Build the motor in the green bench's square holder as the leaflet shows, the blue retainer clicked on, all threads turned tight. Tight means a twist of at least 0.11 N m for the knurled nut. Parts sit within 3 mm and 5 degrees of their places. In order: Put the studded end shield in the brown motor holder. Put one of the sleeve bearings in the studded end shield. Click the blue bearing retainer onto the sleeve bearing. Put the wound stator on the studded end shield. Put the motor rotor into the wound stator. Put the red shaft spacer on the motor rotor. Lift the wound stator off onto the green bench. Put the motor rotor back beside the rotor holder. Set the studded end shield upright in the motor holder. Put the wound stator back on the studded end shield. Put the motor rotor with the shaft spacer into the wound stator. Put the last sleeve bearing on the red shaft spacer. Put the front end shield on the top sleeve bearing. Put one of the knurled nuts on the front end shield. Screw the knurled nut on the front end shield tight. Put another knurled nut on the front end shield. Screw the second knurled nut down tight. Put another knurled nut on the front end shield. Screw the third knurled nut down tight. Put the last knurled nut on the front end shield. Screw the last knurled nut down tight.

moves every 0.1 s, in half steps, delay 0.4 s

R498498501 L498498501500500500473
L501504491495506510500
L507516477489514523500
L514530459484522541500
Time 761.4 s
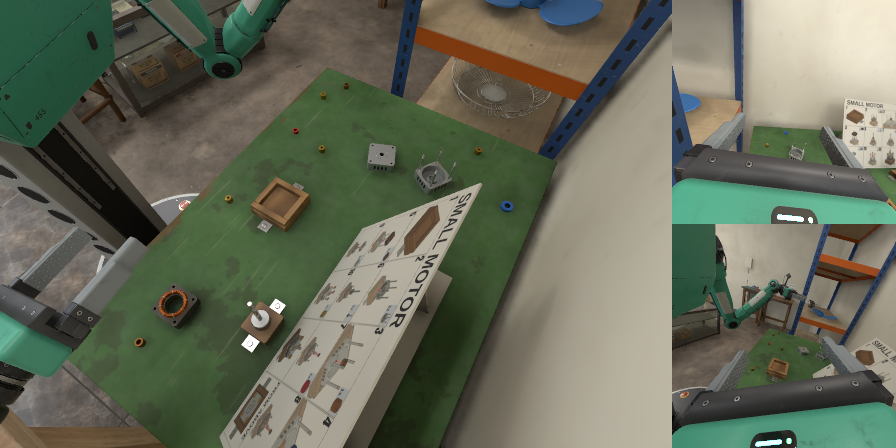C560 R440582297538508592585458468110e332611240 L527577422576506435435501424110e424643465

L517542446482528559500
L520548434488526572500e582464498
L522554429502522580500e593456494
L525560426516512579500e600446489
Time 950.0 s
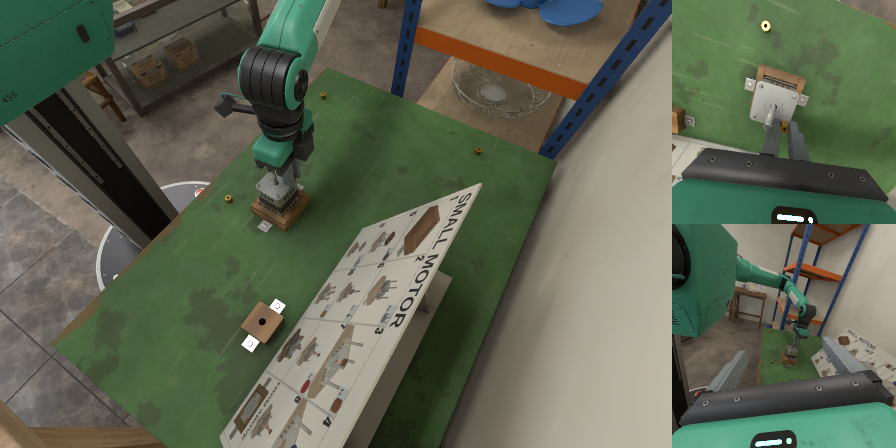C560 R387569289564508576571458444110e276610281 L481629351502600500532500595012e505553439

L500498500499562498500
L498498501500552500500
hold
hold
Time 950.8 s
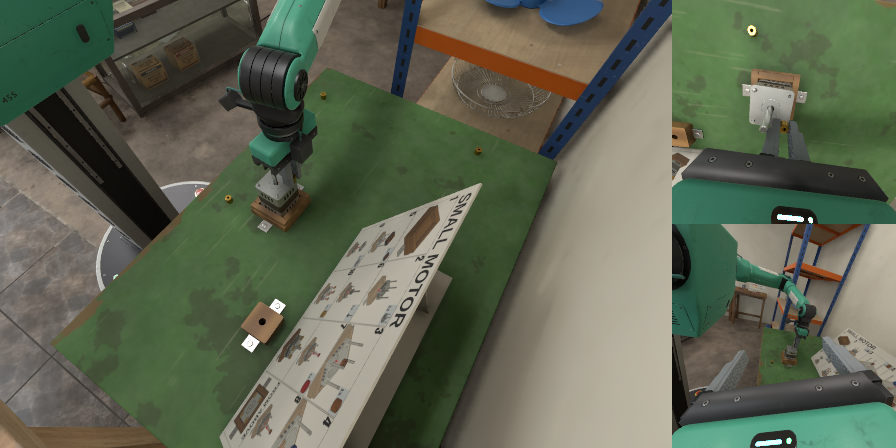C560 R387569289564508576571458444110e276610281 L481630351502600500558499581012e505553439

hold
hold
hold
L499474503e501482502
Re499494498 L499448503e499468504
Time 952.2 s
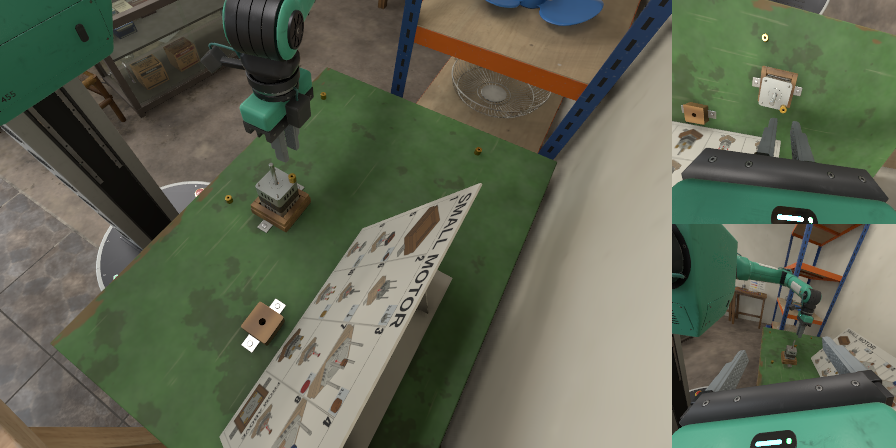C560 R387569289564508576571458444110e276609281 L481609353502600499542500591020e505543444

L507522571495398510500
L506524574497398510500e478514584
L507524571499400509500e475508576
L507524571501400508500
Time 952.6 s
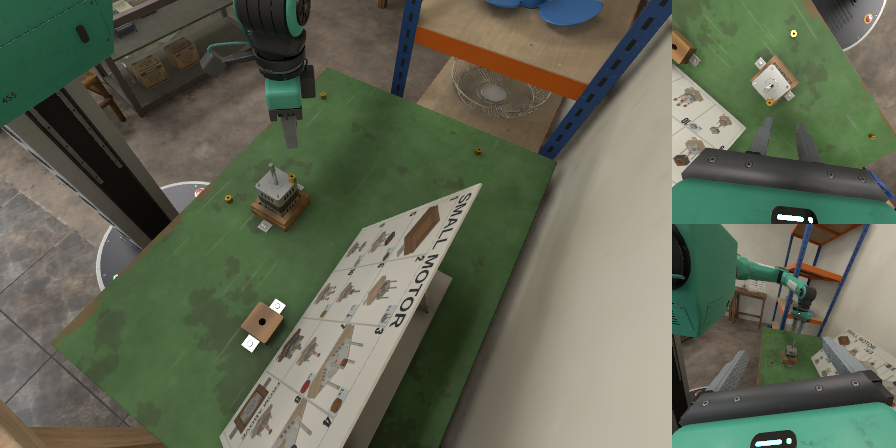C560 R387569289564508576571458444110e276610281 L483611363500600495473505596034e503544458

L507524571501398510500
L508524573501398510500
L508524573503400508500
L508524573504400507500
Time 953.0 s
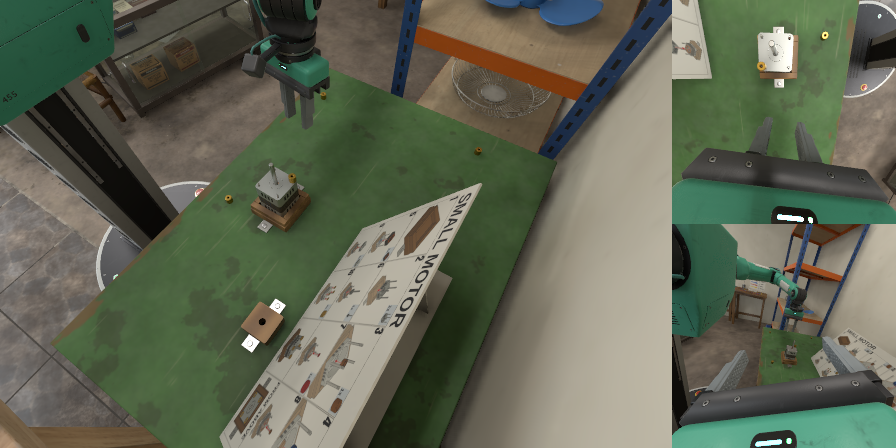C560 R387569289564508576571458444110e276609281 L485616378498600492415503553034e498547476

L507524571504398507500e462504562
L508524573504398507500
L508524573506398506500
L508524573506400506500
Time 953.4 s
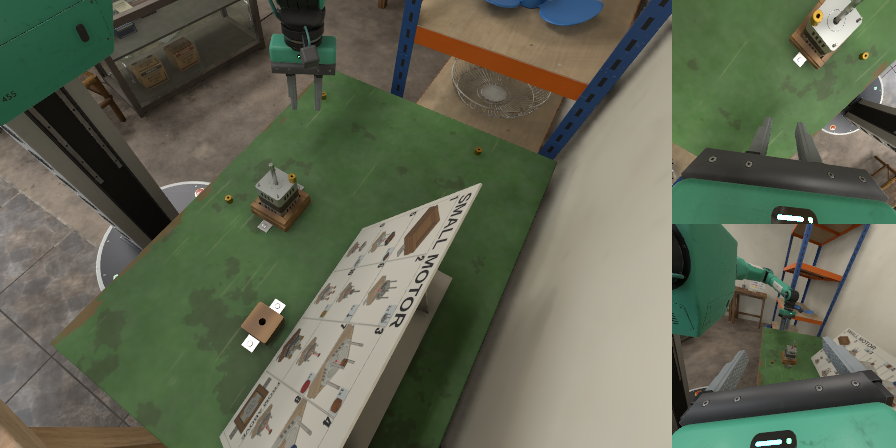C560 R387569289564508576571458444110e276609281 L487622393498600491401496483034e490551491

L506526574508402504500
L508530580509410501500
L509536582509424501500
L510542579508456499500
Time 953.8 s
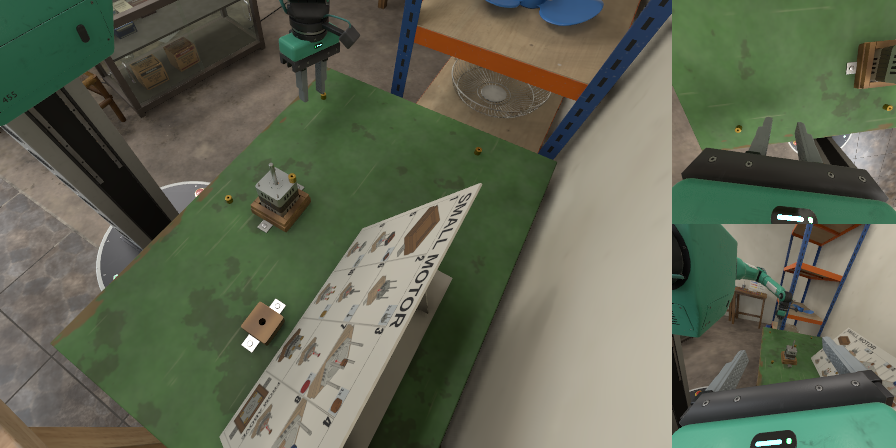C560 R387569289564508576571458444110e276610281 L489627408499600493439494421034e481553504

L507546570506484498500
L505544545
L501538523
L500520506
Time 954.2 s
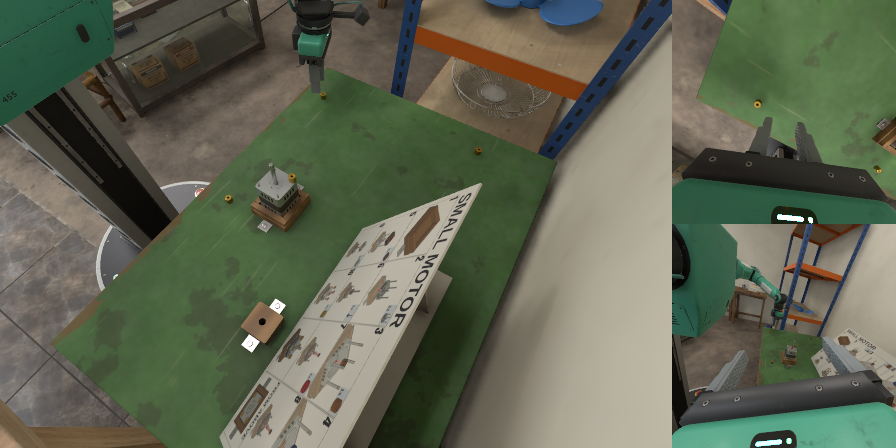C560 R387569289564508576571458444110e276610281 L491634424500600497494497400034e471554514

L498506501
hold
L498498501
hold
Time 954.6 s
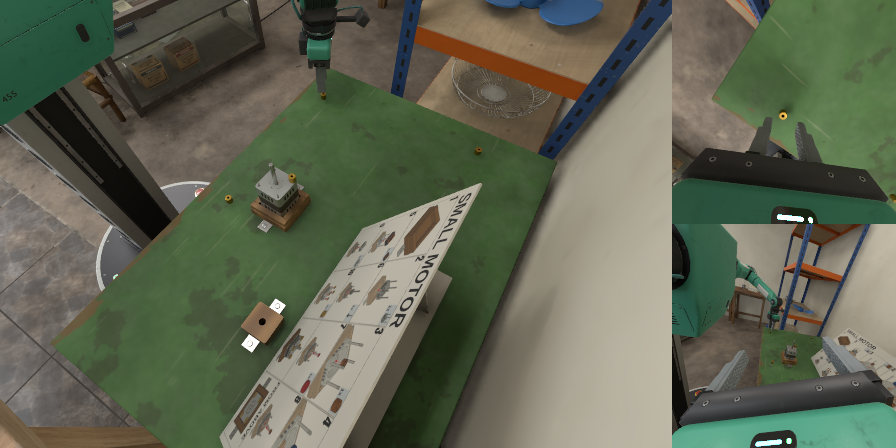C560 R387569289564508576571458444110e276610281 L492643432501600499496499400034e468554516

hold
hold
hold
hold
hold
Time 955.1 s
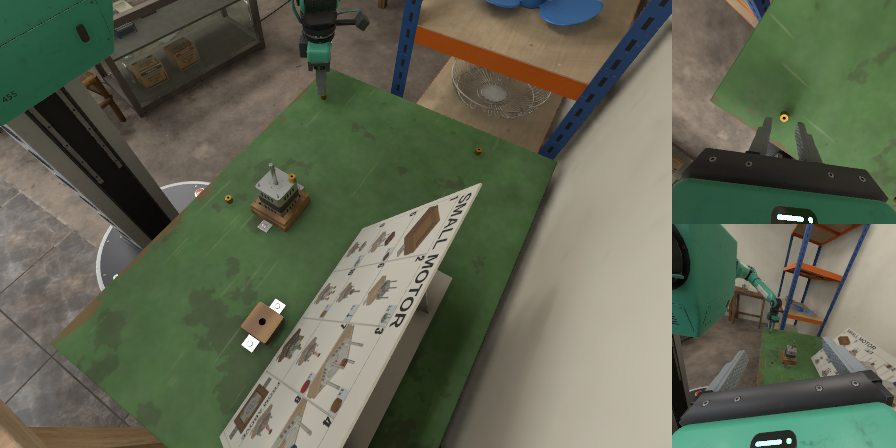C560 R387569289564508576571458444110e276610281 L492643432501600499496499400034e468554516

L497498499
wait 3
L501516502500502500500
L503534501503502501500
L503538501
L500528500
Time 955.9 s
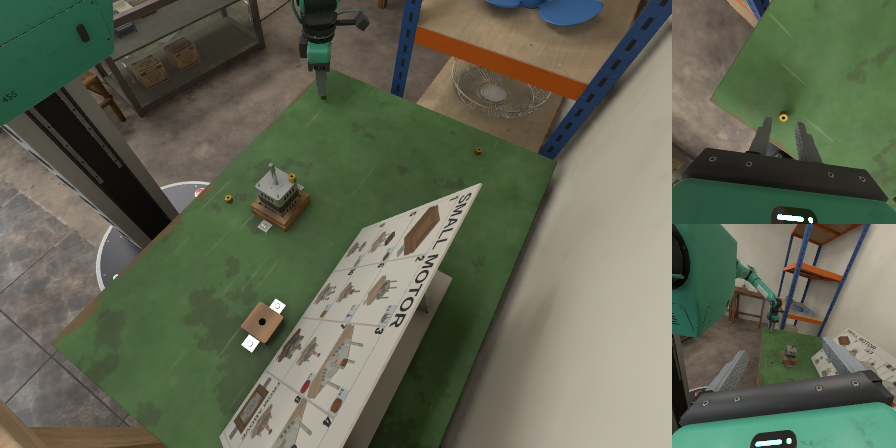C560 R387569289564508576571458444110e276610281 L492643432501600499496499400034e468554516

L499514503
hold
L498498501
L498498501500500500466
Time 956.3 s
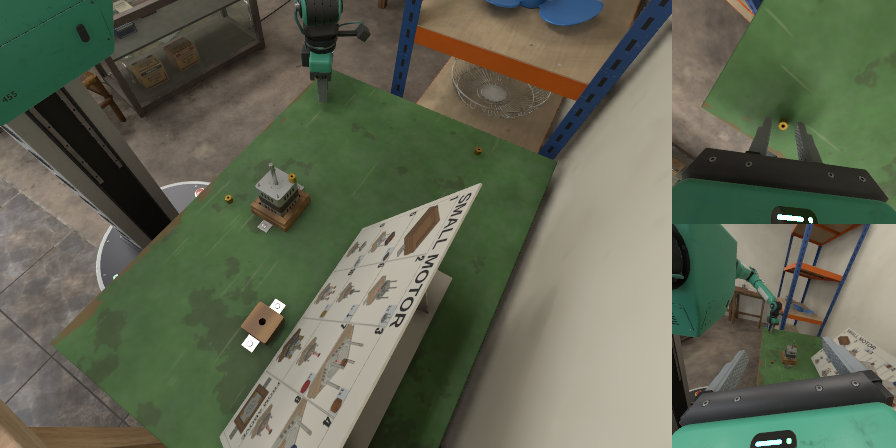C560 R387569289564508576572458444110e276610281 L493650432500600500495500400034e471556514

hold
hold
hold
hold
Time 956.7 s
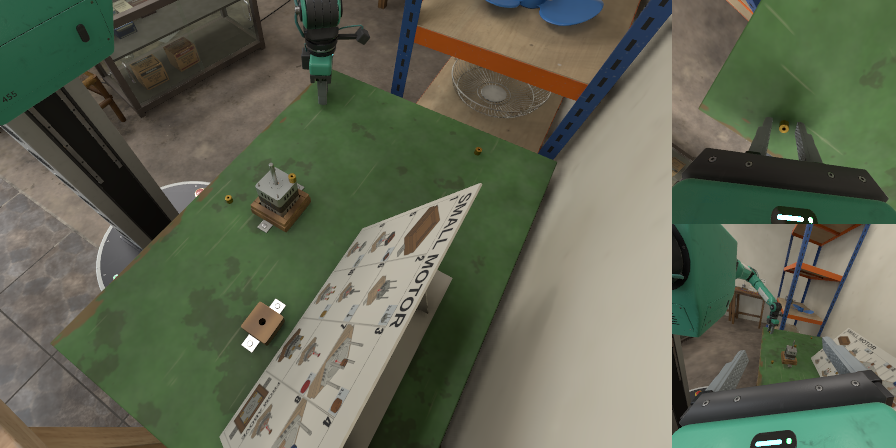C560 R387569289564508576571458444110e276610281 L493651432500600500495500400022e471556513

hold
L496478493
L494458481
L486448458e520492485
L477448434e542492462
L473450414500496500500
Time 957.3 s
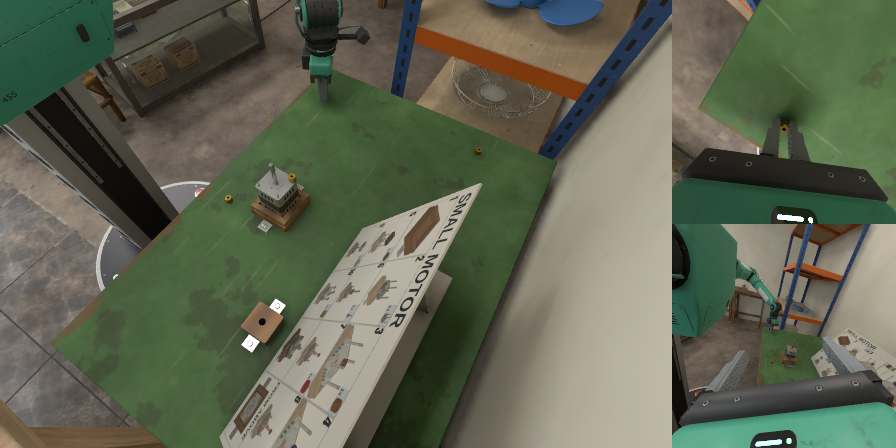C560 R387569289564508576571458444110e276610281 L493649431500600500495500400012e471556514

L468452407500490500500
L468454405500484500500
L467456403498480501500e565494417
L467456403498478501500
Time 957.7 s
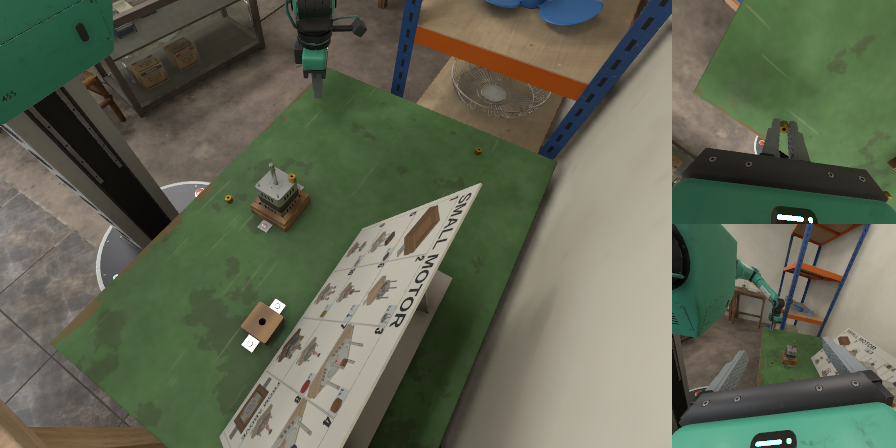C560 R387569289564508576571458444110e276609281 L489639419501600500496500400012e478555507

L468456405500476500500
L468456405500476500500
L470456405500476500500e548486393
L467456403500476500500e543482390
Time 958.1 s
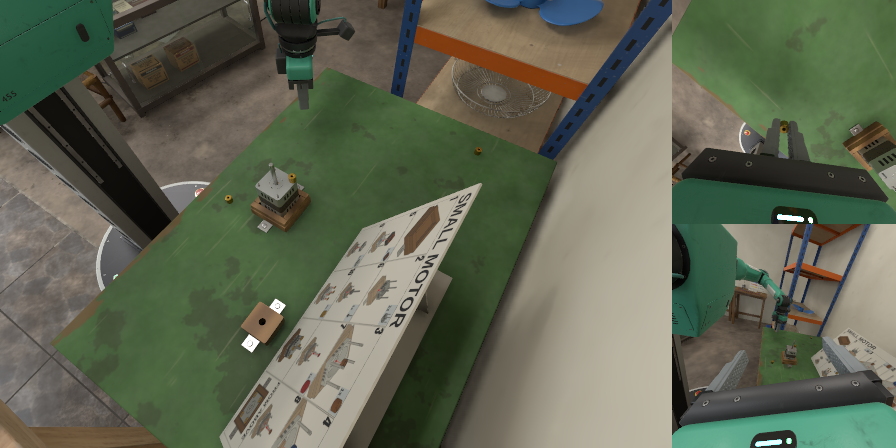C560 R387569289564508576571458444110e276609281 L482629399501600500510500401012e491554490

L467456403500476500500e536484388
L468456405498478501500e526486390
Re502502499 L468456405498478501500e518482390
L468460405498476501500e511482391
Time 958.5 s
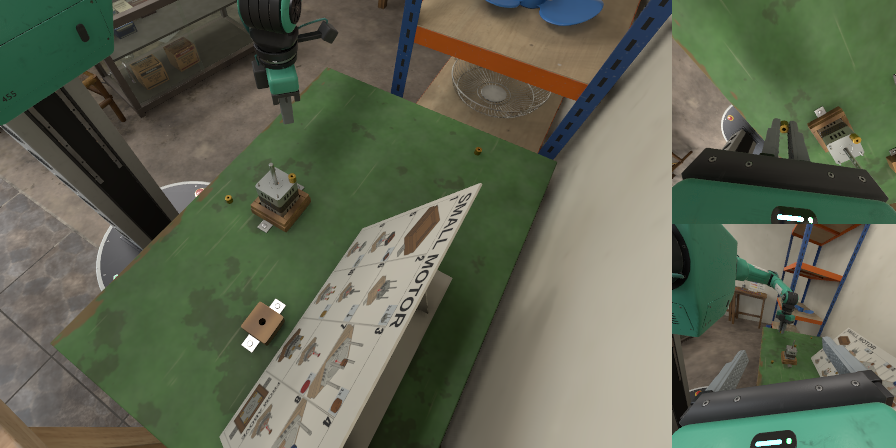C560 R387569289564508576572458444110e276609281 L475621379501600501527500404012e501552467

Re502504495 L468470407500476500500
L476498430500476500500
L485530456498476501500
L493558485498476501500
